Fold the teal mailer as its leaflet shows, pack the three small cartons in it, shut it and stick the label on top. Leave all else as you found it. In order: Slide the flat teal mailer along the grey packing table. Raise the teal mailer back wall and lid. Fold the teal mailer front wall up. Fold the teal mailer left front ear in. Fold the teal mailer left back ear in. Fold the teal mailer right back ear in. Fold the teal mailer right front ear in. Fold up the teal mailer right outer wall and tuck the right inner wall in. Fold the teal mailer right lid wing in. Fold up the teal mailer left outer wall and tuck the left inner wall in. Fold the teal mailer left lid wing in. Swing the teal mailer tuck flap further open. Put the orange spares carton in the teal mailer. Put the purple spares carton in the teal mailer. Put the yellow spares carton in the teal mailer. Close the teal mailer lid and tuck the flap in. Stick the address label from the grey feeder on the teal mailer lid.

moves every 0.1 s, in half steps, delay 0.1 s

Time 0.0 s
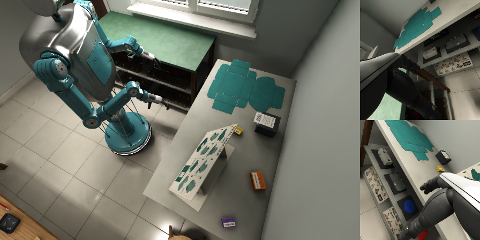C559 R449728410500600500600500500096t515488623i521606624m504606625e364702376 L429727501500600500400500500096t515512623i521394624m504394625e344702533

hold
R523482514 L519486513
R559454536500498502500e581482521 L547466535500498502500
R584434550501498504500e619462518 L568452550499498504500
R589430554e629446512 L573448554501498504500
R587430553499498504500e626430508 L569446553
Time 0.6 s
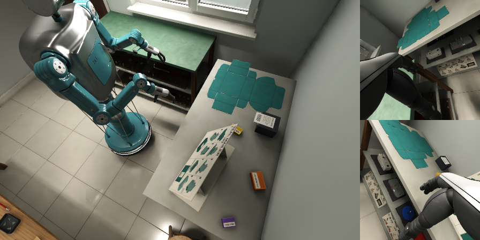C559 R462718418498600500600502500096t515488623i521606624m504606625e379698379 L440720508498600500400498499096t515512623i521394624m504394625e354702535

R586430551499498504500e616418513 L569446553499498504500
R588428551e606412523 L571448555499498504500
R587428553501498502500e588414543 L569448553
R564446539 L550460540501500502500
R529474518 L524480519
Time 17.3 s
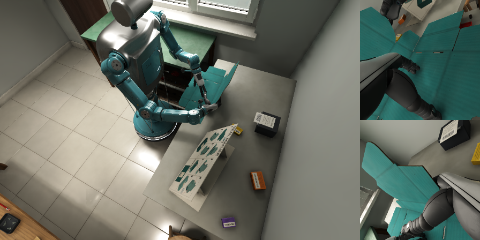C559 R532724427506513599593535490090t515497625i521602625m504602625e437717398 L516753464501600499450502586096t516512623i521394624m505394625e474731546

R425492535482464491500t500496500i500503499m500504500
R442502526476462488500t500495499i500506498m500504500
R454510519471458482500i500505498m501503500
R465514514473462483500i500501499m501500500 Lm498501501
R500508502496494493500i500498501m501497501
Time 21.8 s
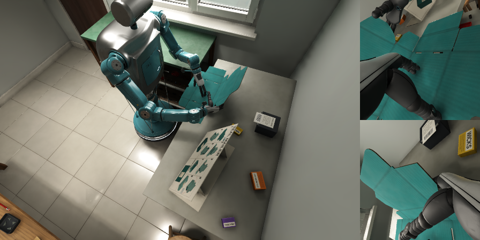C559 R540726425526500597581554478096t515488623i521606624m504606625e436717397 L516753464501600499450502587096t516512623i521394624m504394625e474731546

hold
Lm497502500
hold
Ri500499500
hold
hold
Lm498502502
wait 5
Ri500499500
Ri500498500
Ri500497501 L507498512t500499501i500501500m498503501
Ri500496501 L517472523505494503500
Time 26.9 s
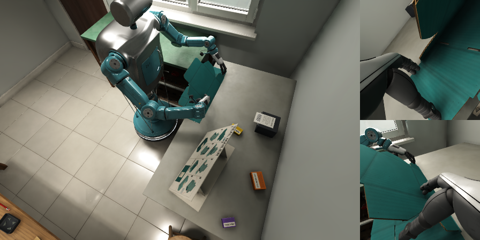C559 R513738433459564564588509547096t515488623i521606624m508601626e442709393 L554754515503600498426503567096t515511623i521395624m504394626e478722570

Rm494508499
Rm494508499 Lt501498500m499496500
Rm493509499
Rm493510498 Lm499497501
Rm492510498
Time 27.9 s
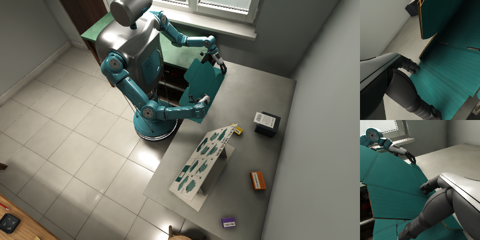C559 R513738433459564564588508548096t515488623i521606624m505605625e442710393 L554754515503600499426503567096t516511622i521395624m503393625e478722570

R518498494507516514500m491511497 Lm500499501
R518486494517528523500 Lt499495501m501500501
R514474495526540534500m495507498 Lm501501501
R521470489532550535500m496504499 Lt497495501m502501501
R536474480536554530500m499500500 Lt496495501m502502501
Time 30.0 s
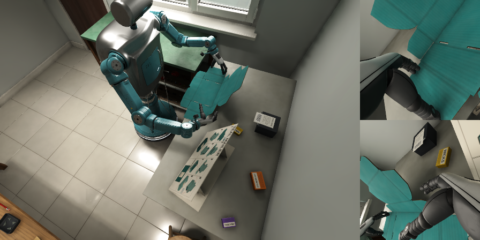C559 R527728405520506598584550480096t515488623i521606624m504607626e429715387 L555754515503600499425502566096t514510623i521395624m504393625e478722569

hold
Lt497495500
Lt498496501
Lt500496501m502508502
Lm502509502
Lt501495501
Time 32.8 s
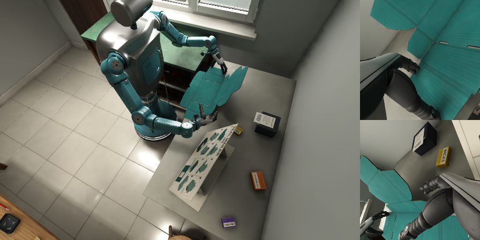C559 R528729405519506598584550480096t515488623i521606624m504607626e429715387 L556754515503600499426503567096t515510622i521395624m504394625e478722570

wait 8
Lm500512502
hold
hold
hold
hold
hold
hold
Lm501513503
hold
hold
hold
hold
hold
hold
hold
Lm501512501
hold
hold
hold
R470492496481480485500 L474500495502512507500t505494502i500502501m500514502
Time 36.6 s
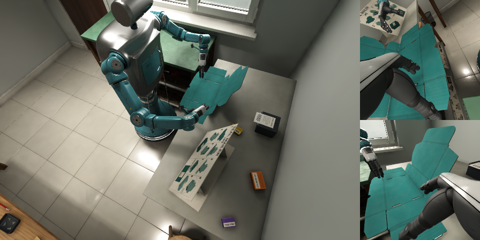C559 R509733411477575562591494541096t515488623i521606624m504607626e429710382 L519745505501600503508497600096t515512623i521394624m504394625e480716579

R518512534458454462500 L403516459500538500500
R516514533458454462500 L409526462498534493500
R516516535458454464500i500499500m500499500 L420538465495528486500
R519520540459458467500 L444554469489518470500e436520506
R526526552465462468500 L465566475481508454500e410514522
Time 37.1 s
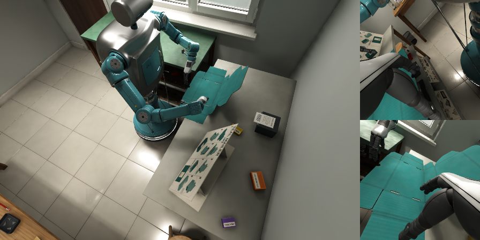C559 R514737418490598519562491578096t515488623i521605624m504606626e437707384 L496753494510599500537496593096t515512623i521394624m504394625e474719577

R534534569469468476500 L483552485477502445500e400500536
R541542581476476481500 L494532492474502440500e403488541
R537556572483484485500 L501522494473502437500
R528566553490488489500 L501518496476502440500
R513560528 L500510498485502461500
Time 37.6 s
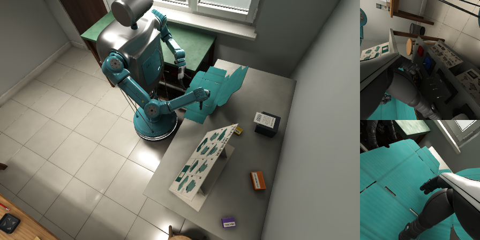C559 R524749435507600495541501591096t515488623i521605624m504606626e445708395 L495763490558579479538497592096t515512623i521394624m504394625e450719585

R504546509499498498500 L503504497
R499532498 L524500488499500498500
L540496479
L535476484501498504500
Rt500501500m499503501 L521456491504498509500
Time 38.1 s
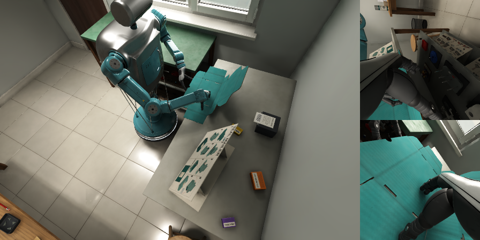C559 R526754437512599497538498592096t515488623i521605624m505603624e446710398 L500762487566571475538496592096t515512623i521394624m504394625e447719584

L518442492506498518500
Rm499504502 L525438490510498527500m497500500e568516470
Rt501502501 L535440486513498536500m497499500e591518451
Rm500505502 L542444482516496543500m496499500e608516435
R497528497 L549454477519496546500e613506422
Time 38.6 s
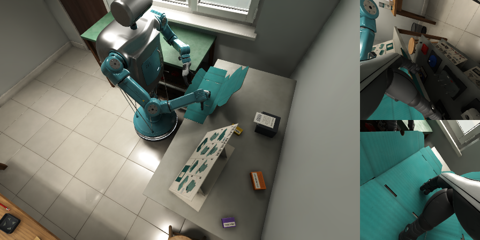C559 R526754437512599497538498592096t515488623i521605624m504604625e446710398 L504748485549586483539496592096t515512623i521394624m507394626e462723578

L555464477519496546500m495499499e608498416
Rm500506501 L560476474518496544500m495499499e593490419
L565490473514496541500
L563502473512496532500m496499500
Rm500506501 L558512476509496523500m495499500
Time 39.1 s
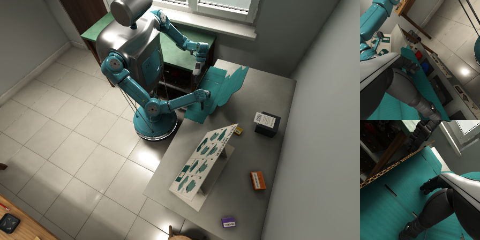C559 R526754437512599497539498592096t515489623i521605624m504604625e445710398 L516742479512599499539496592096t515512623i521394624m505394625e488721558

Rm500507501 L539512483505496514500
Lm495499500
hold
Rt501501500 Lm497499500
Rm499508500
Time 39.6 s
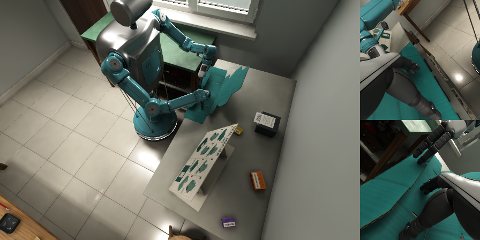C559 R526754437512599497539498592096t515489623i521605624m504604626e445710398 L521744477504600502539497592096t515512623i521394624m503394625e494719550

hold
Lm498499500
Rm500508500
hold
Rm500509500 Lm499499500
hold
Rt501502500 Lm499499501
hold
Rt502502500m499509499 L497502505499498496500
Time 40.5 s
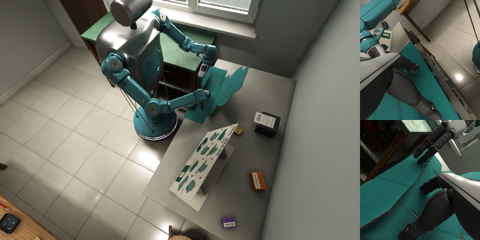C559 R526754437512599497539498592096t515489623i521605624m504605626e445710398 L522744476504600501539497592096t515512623i521394624m504394626e494719550

Rt502504500 L464496520493498480500
Rt502504501 L441494538488500466500
Rt502505501 L443504562483500461500
L464514575483502461500m500501499e403494620
Rt502506502m501503501 L489518584488502468500m501501499e412476612
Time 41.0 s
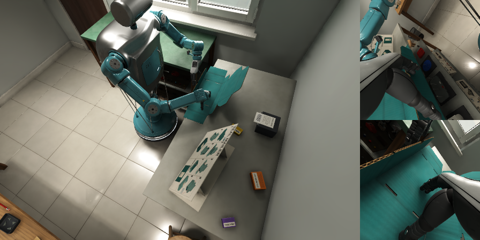C559 R526754437512599496538499592096t515489622i521605624m503610624e446710398 L512743486529595491538497593096t515512623i521394624m502392626e483721566

Rm501502501 L509518587492502475500e427458599
Rm501501501 L519520587492500482500m501500500e438448589
Rm501500501 L520516575493500486500e447452569
Rm501499501 L513510545498500491500
Rt501505501
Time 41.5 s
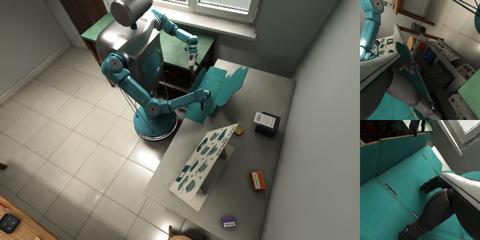C559 R526754437512599496539499592096t516489623i521605624m504610625e446710398 L515747507547587483538497592096t515512623i521394624m504393625e463711592

Ri500499500m501498502
Ri500498501m501497502
Ri500496501m501496502
Ri500495501m502495502
Ri500495501 L504504499
Ri500494502m502495502
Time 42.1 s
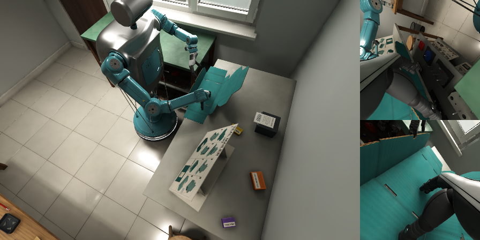C559 R526754437512599496539499592096t516489623i521603625m504609625e446710398 L515747507548586484538496592096t515512623i521394624m504393625e462710593

Ri500492502m502494502 L504504499
Rt500505501
Ri500492502m502494502 L502502499
Ri500492502m502494502
Ri500491502
Ri500491502m502493501
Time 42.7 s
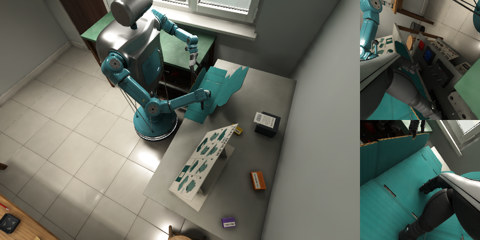C559 R526754438512599497539498592096t515490623i521601625m504607625e446710399 L515747507548586484538496592096t515512623i521394624m504393625e462710593

Rt500504500i500490502
hold
Ri500490502
Rt500504501
Ri500489502
Rt501504501
hold
Rm501497501
hold
Rm501498501
Rt501504501
hold
Rm500499501
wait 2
Rm500500501
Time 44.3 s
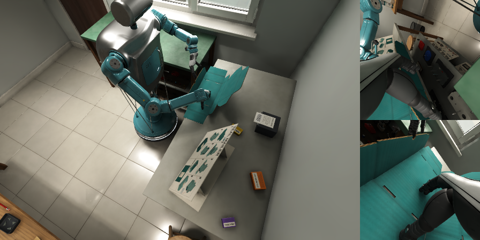C559 R526753438512599497539498592096t515491623i521600626m504604625e446710399 L515747507548586484538496592096t515512623i521394624m504393625e462710593

Rt501503500
hold
Rm500501501
Rt502503501
hold
hold
Ri501490502m500502500
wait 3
Rt502502500m500503500
hold
hold
Rt502503501m499503500
hold
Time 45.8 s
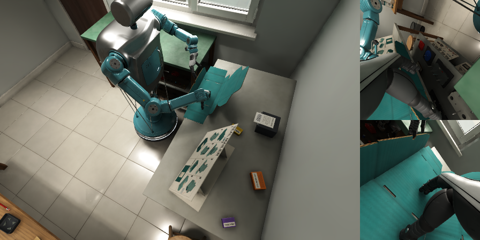C559 R526753438511599497538498592096t515491623i521600626m504605625e446710399 L515747507548586484538496592096t515512623i521394624m504393625e462710593

hold
Rt503503501
Rm500499500
Rt503502500
hold
L503500503501500502500
Rt503503501 L518500534512496519500
Ri502489502m501499500 L536498569524490537500
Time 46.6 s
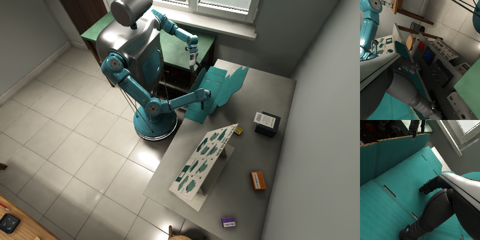C559 R526753438511599497538498592096t515491623i521600626m504607625e446710399 L515747508546588485538496593096t515512623i521394624m504393625e462710593

L551496581531486541500
L560498573534488538500
L566500533523492524500
L569502489505496512500
Rt502503500 L566500461488500507500
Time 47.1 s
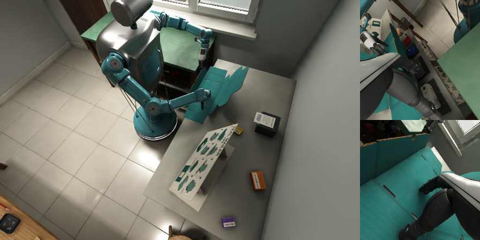C559 R526753438511599497538498592096t516491623i521599626m505606625e446710399 L529747524518598509532485594096t515512623i521394624m504393625e481701593

Rt502502500 L562498452475500508500
Rt502503500 L546496440472500511500
L526498430478500513500
Ri501489502 L501506424490500514500
Rm499499500 L481512427502500517500
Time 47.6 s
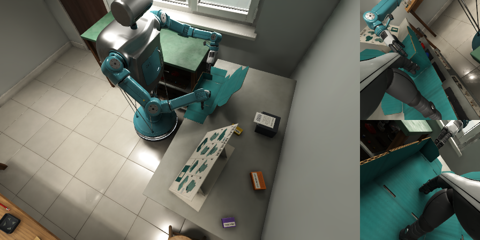C559 R526753438511599497539498592096t516491623i521600626m505606625e446710399 L540746508508599491533506594096t515512623i521394624m504394626e491708578

Ri501489502 L464518439508500525500
L455522451510502532500
L466516471509502523500
Rt503503501 Li501498499
hold
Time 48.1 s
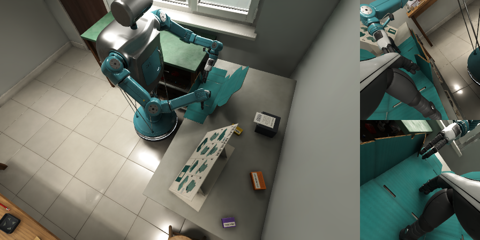C559 R526753438511599497538499592096t516491623i521600626m504605625e446710399 L530750496488599497532506594096t515512623i521395624m504394625e495712566

Rm501500500 L502502500
hold
hold
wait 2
L507498498
Rt504503500 L533474492498500500500
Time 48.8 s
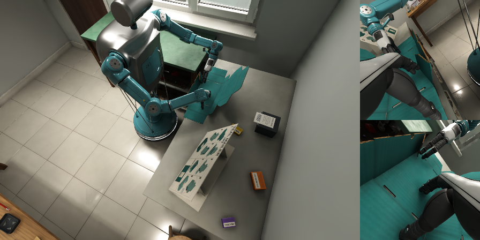C559 R526753438511599497538498592096t516491623i521600626m504605625e446710399 L530750496488599497532507594096t515512623i521394624m504394625e495713566

L563450489497500495500i500501500
L575440505495494486500
L577444524495490480500
Rm499500500 L573462544497488479500
L572482556499486481500
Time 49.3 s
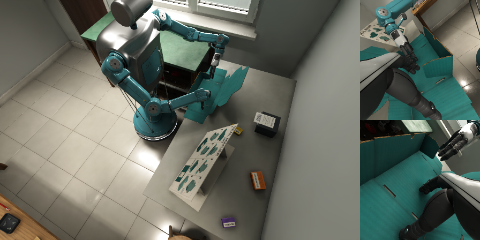C559 R526753438511599497538499592096t516492623i521600626m505606625e446710399 L545738497497600494529507595096t515512623i521395624m504394625e502707564

L572500566502486484500
L571512570505486489500
L572516572505486489500
L572516566507486489500
Ri500489502 L577518530508488494500
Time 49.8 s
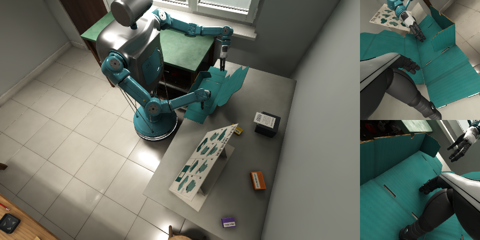C559 R526753438511599497538499592096t516492623i521600626m504606625e446710399 L564738515511599496518502598096t515512623i521395624m504394625e504702569

L580522485509492496500
L572522452513494497500
L555522438517496498500
L518528428517498498500
Ri501489502 L483532430515500498500
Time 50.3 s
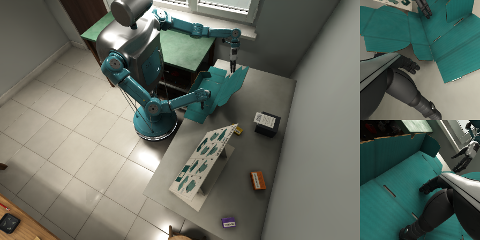C559 R526753438511599497538499592096t516492623i521600626m504606625e446710399 L582743512514599506510492599096t515512623i521395624m504394625e515695552

L453528459509502498500
L434516491500506500500
L427502512486516505500
L427492510475526510500
L437488490472528513500
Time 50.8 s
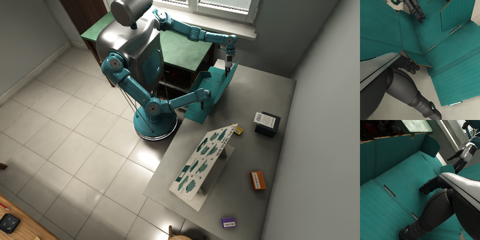C559 R526753438511599497538499592096t516492622i521600626m504606625e446710399 L570747504515598509515489598096t515512623i521395624m504393625e509703557

L445492465476526512500
L457502443485516509500
L468512430
L486522426
L503526431
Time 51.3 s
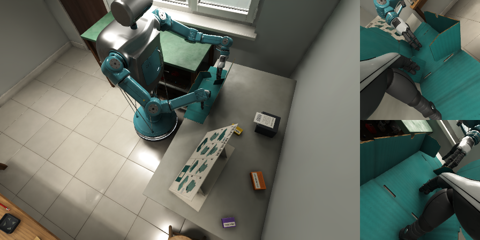C559 R526753438511599497538499592096t516492623i521600626m504606625e446710399 L556746494507599490532508594096t515512623i521395624m504395626e505708557

L509520457
Lm501498499
hold
L499500504501500496500m500498500
L478486513494498482500
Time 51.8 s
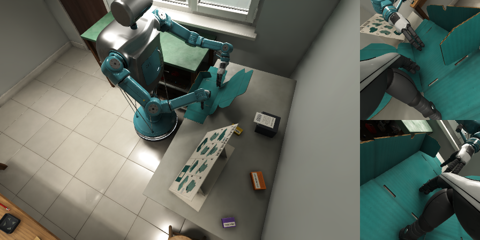C559 R526753438511599497538499592096t516492623i521600626m504606625e446710399 L556750484507599490532507594096t515512623i521395624m505394625e506708550

L455468524488498466500
R493512494 L443452522491494471500
R493470494 L450430504500482498500m500501500
R493424494t500501501i502488502m500498500 L461426482505468520500
R488394497498502500500t497495500i500505499m500501500 L471446470504456526500
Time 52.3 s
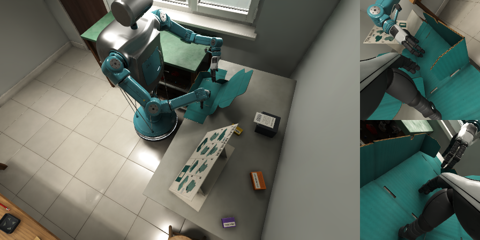C559 R525752437509599496538501592090t519494623i521593627m504606625e446709398 L546739488524596487527506596096t515512623i521395624m504392625e497712565

R482412481499502498500t496494500i500514497 L474474464500448523500
R482456440498504491500i499515497 L477492459497444520500e485526469
R484492403499506487500 L478500457496442517500e480532464
R483506388498508485500 L478502457496442517500e479532462
R483506388498508483500i500501500 L485516463498448514500t500496501i500503502m500505500
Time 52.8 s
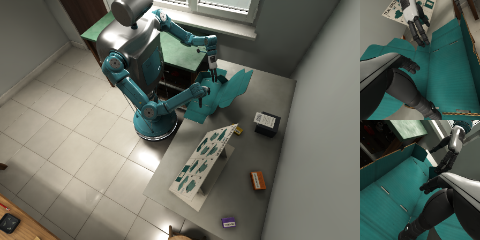C559 R522734425515599494541500591096t515488623i521605624m504606625e442706388 L539732479509599494479507597096t515512623i521395624m504393625e496716559

R483506388498508483500 L500552475503466511500t500494502i500506502m500502500
R483508388498506483500 L510584486506482508500t500497501i500503501m500504500
R483508388496506484500 L512600493507492504500
R486506408497506487500 L507594496506498501500
R492504450 L502570500
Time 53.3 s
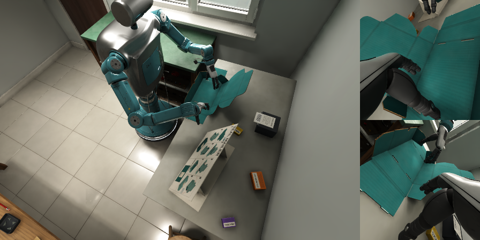C559 R518736395530595490547495588096t515488623i521604625m504606625e426706376 L538747473500600499452501588095t515508624i521398625m504397625e490722552

R498502485499502498500 L500542500500500500500
L499528504
Lm499498501
R504502501 Lt500498501m499497502
Lm499496502
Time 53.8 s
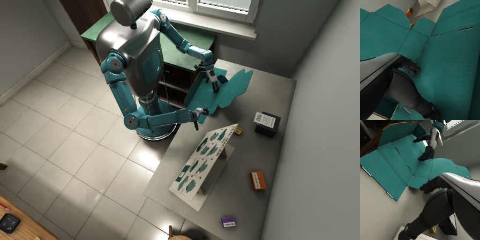C559 R516736389533594489548494587096t515488623i521604625m504606625e423706374 L539754472502600498451502587096t515510624i521398625m505400624e488723552

Lt500497501
Lm499495502
hold
Lt501497501m499494501
hold
hold
Lm499494501
Lm499493501
Lt501497501
hold
Lm499493500
Lm499492500
hold
hold
Lm498492500
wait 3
Lm498491499
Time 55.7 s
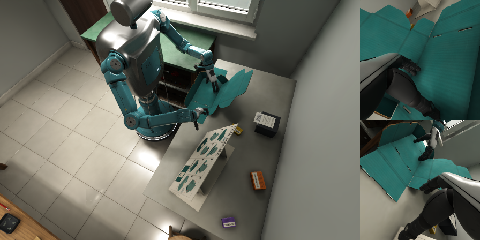C559 R516736389533594489548494587096t515488623i521604625m504606625e423706374 L539753472502600498452503587095t515508624i521398625m504399626e488723552

Lt502498500
hold
Lt502498501
hold
Lm500498501
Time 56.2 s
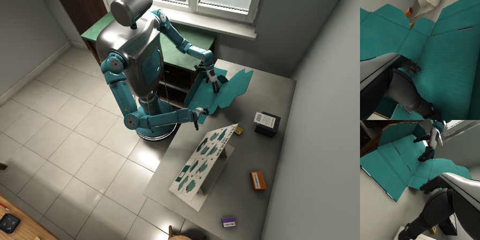C559 R517736389533594489548494587096t515488623i521604625m504606625e423706374 L539754472502600499452502587096t515509624i521398625m503393624e488723552

Lt502497501m500500501
hold
Lm500501502
Lt501496501m501502502
Lm501503502
Lm501504501
Lm501505501
Lm501506502
L494526507m501506502
L490526508t501494501m501507502
L485526509t501494502m501508502
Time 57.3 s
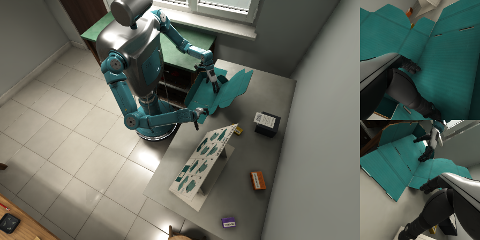C559 R517736389533594489548494587096t515488623i521604625m504606625e423706374 L539754472502600498451502587096t515509624i521398625m504393625e488723552

L483526510503504505500m501510502
L481526512m501511502
L483528510m502512502
L485528509t504500500m502512501
L487528509t506501500m502512501
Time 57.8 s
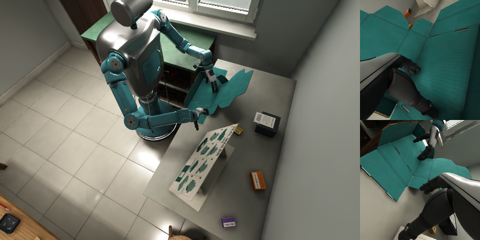C559 R517736389533594489548494587096t515488623i521604625m504606625e423706374 L537753473502600499452502588093t512504625i521398625m503395625e488723553

Lt507502500m502512501
Lt508503500m501510501
Lt509504499
Lt508504499
Lt508504499
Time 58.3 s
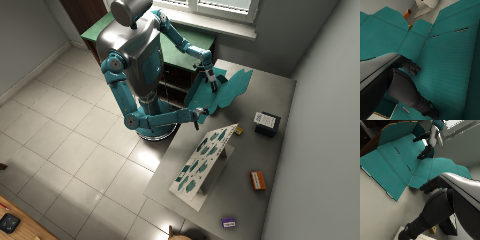C559 R517736389533594489548494587096t515488623i521604625m504606625e423706374 L537753473502600499453502588092t513506625i521398625m505400625e487723553

Lt508504499
Lm500506502
Lt507502499
Lm499506502
Lm499506502
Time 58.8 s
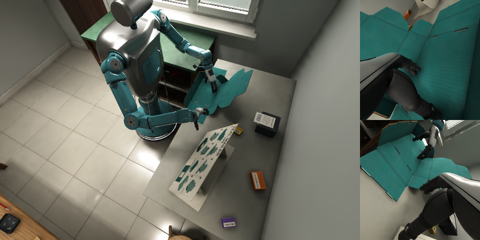C559 R517736389533594489548494587096t515488623i521604625m504606625e423706374 L537754473502600498453503588096t516509623i521398625m505399625e487723553

Lt505500500m499506502
Lt506497501m500505502
Lt506495501
Lt505495501
Lt504495501
Lm499505501
Lt503496501
hold
Lt502496501
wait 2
Lt502495501
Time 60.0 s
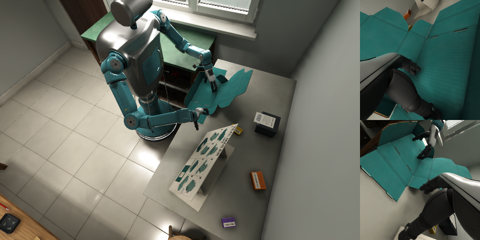C559 R517736389533594489548494587096t515488623i521604625m504606625e423706374 L536754473502600498453503588096t516508623i521398625m504398625e487723554

hold
Lt501495501
hold
Lm500505502
hold
Lt500495501
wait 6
Lt499495500m501505501
R504504501501502502500
R512516501498510516500 L497528505
R520530501496518530500 Lt499496501
R525536500494522538500
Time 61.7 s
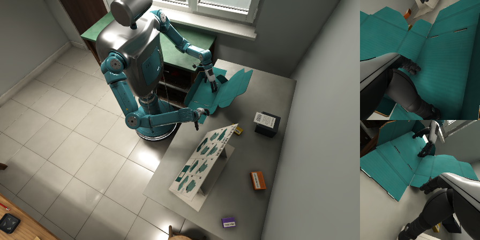C559 R518738389525596486553498585096t515488623i521604625m504606625e425705375 L536754473502600498452502588096t516508623i521398625m504397625e487723554

R522538502494522538500
R516544502495518528500 Lt498495501
R510550502496510517500
R501544502498504508500
R495530503500502502500 Lt498494501m501505502
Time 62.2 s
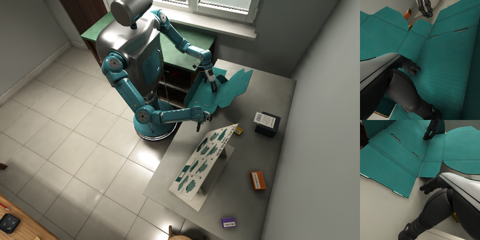C559 R520749389498598481563516576096t515488623i521604625m504606625e438702381 L536754473502600498452502588096t516509623i521398625m504398625e487723553

R486518507
R481508510
R474506512m501500500
R475506510m502499501 Lm501505502
R484506506
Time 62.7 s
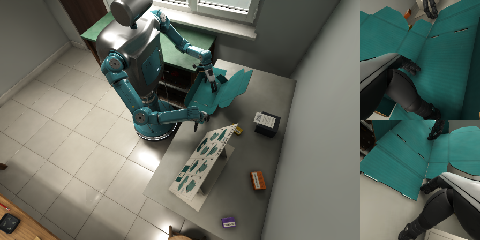C559 R516752392499598481564515575096t515488623i519605624m503607625e434705380 L536754473502600498452502588096t516508623i521398625m504398625e487723553

R493504502 Lt498495500
R507494498i503501500
R520480493i504501500m501499500 Lm500505502
R545460495 Lt498495501
R558450500i500501500
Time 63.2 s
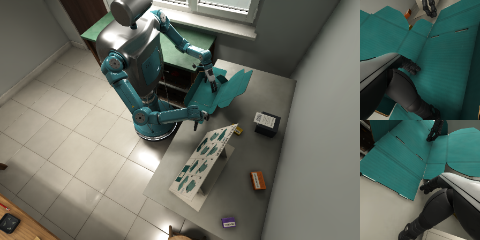C559 R517749391498598481564516575096t515488623i522606624m505606626e434705380 L536753473502600498452503588096t515508623i521398625m505397625e487724554

R543464503i499500500m499501500 Lm500506502
hold
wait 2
Lm500504501
Lt499494501
Lm499504501
